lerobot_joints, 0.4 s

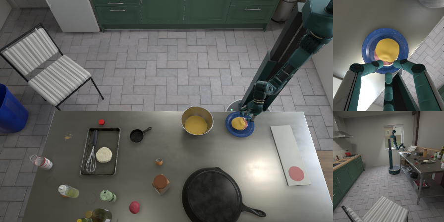R joints 42 17 121 30 -107 133, 404 -241 1019, 3 -17 -99, -95 -31 2, 28, tips 0 -23 153, 19 11 153, -19 11 152. Torso joints 756. Base. Camera 1149 -581 2306, -46 -12 -88, -22 98 -2
{"j1.pos": 41.9, "j2.pos": 17.3, "j3.pos": 120.9, "j4.pos": 30.0, "j5.pos": -106.9, "j6.pos": 133.1, "grip.pos": 19, "thumb_x.pos": 0.0, "thumb_y.pos": -22.5, "thumb_z.pos": 152.5, "index_x.pos": 19.2, "index_y.pos": 11.1, "index_z.pos": 152.6, "middle_x.pos": -19.3, "middle_y.pos": 11.1, "middle_z.pos": 152.3, "t1.pos": 756.5, "forward.pos": 0.0, "left.pos": 0.0, "turn_left.pos": 0.0}

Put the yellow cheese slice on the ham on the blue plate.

{"j1.pos": 41.5, "j2.pos": 14.5, "j3.pos": 121.5, "j4.pos": 32.4, "j5.pos": -108.3, "j6.pos": 119.4, "grip.pos": 27, "thumb_x.pos": 0.0, "thumb_y.pos": -26.9, "thumb_z.pos": 152.5, "index_x.pos": 23.3, "index_y.pos": 13.3, "index_z.pos": 152.6, "middle_x.pos": -23.3, "middle_y.pos": 13.3, "middle_z.pos": 152.3, "t1.pos": 756.5, "forward.pos": 0.1, "left.pos": 0.0, "turn_left.pos": 0.0}
